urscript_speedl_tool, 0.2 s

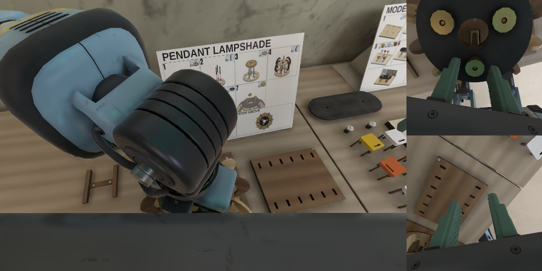R 417 283 197, -1 100 0, 83 1 -55, 36. L -19 322 77, 0 100 -1, 95 0 -33, 36. Base. Head 0 57. Camera 532, 0 84 54, 100 0 0

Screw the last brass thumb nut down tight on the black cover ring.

speedl(in_tool([0.000, 0.000, 0.000, 0.00, 0.00, 0.00]), a=5) # right
rq_move(172) # right
speedl(in_tool([-0.009, 0.010, 0.055, 0.01, 0.01, -0.26]), a=5) # left
rq_move(171) # left
set_base([0.000, 0.000, 0.00])
set_head([0.00, 0.00])
